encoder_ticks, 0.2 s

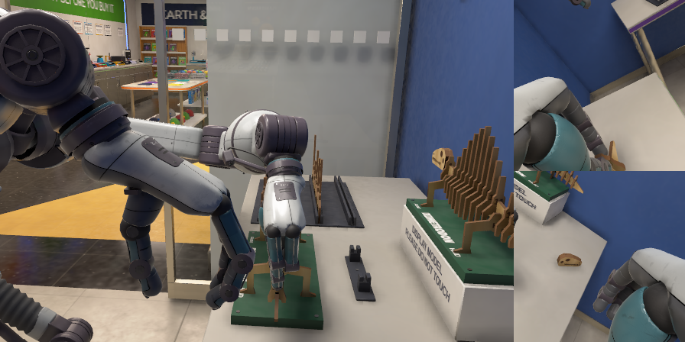R joints 121 87 -60 112 83 -79 24, 652 -519 249, 0 -1 -100, 100 0 0, 50, tips 22 23 153, 30 93 155, 6 94 154. L joints 117 9 -71 83 84 -65 -9, 749 -272 119, 2 -7 -100, -19 98 -7, 0, tips 22 -46 153, 25 -68 155, 9 -56 79. Torso joints 283. Base. Camera 754 -917 489, -6 96 -28, 100 7 1
3420,3037,1361,3318,2991,1149,2326,50,22,23,153,30,93,155,6,94,154,3375,2149,1241,2990,3005,1304,1947,0,22,-46,153,25,-68,155,9,-56,79,283,0,0,2048

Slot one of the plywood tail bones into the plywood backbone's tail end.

3420,3037,1361,3318,2992,1149,2326,50,22,23,153,30,94,155,6,94,154,3371,2149,1239,2992,3001,1307,1946,0,23,-54,151,26,-61,153,9,-55,79,283,0,0,2048
